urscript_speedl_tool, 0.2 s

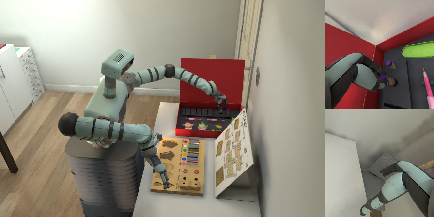R -49 966 830, 0 100 0, 53 0 -85, 81, tips 13 -10 103, 18 89 104, 3 90 105. L 344 1194 1627, 1 100 -1, -88 0 -48, 9, tips 13 -27 104, 18 -48 106, 3 -47 105. Base. Camera 1266, -2 59 81, 100 4 0

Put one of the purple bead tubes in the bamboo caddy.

speedl(in_tool([0.000, 0.000, 0.000, 0.00, 0.00, 0.00]), a=5) # right
rq_move(0) # right
set_thumb([0.000, 0.000, 0.000]) # right
set_index([0.000, 0.000, 0.000]) # right
set_middle([0.000, 0.000, 0.000]) # right
speedl(in_tool([0.041, 0.060, -0.190, 0.00, 0.00, 0.17]), a=5) # left
rq_move(255) # left
set_thumb([0.000, 0.000, 0.000]) # left
set_index([0.000, 0.000, 0.000]) # left
set_middle([0.000, 0.000, 0.000]) # left
set_base([0.000, 0.000, 0.00])
